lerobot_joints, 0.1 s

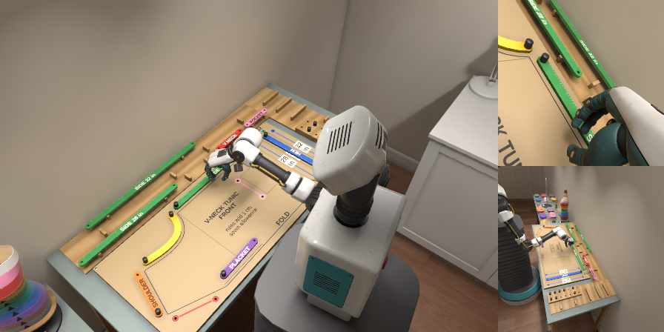R joints 14 20 98 31 -73 -16, 516 -300 61, 4 1 -100, 94 34 4, 21, tips 14 29 124, 24 65 125, 6 65 126, -10 40 66, -21 39 60. Torso joints 405. Base. Camera -65 522 1248, 32 -58 -75, -87 -48 0
{"j1.pos": 14.0, "j2.pos": 19.6, "j3.pos": 97.8, "j4.pos": 31.3, "j5.pos": -73.1, "j6.pos": -16.5, "grip.pos": 22, "thumb_x.pos": 14.5, "thumb_y.pos": 29.0, "thumb_z.pos": 124.1, "index_x.pos": 24.1, "index_y.pos": 64.8, "index_z.pos": 125.1, "middle_x.pos": 6.2, "middle_y.pos": 65.0, "middle_z.pos": 125.6, "ring_x.pos": -10.2, "ring_y.pos": 40.3, "ring_z.pos": 66.0, "little_x.pos": -21.4, "little_y.pos": 39.2, "little_z.pos": 59.6, "t1.pos": 404.8, "forward.pos": 0.0, "left.pos": 0.0, "turn_left.pos": 0.0}

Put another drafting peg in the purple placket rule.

{"j1.pos": 8.5, "j2.pos": 29.4, "j3.pos": 100.0, "j4.pos": 36.1, "j5.pos": -67.9, "j6.pos": -8.8, "grip.pos": 22, "thumb_x.pos": 14.6, "thumb_y.pos": 29.1, "thumb_z.pos": 124.2, "index_x.pos": 24.1, "index_y.pos": 64.9, "index_z.pos": 125.1, "middle_x.pos": 6.2, "middle_y.pos": 65.0, "middle_z.pos": 125.6, "ring_x.pos": -10.2, "ring_y.pos": 40.4, "ring_z.pos": 66.2, "little_x.pos": -21.0, "little_y.pos": 39.3, "little_z.pos": 59.6, "t1.pos": 404.8, "forward.pos": -0.1, "left.pos": 0.0, "turn_left.pos": 0.0}
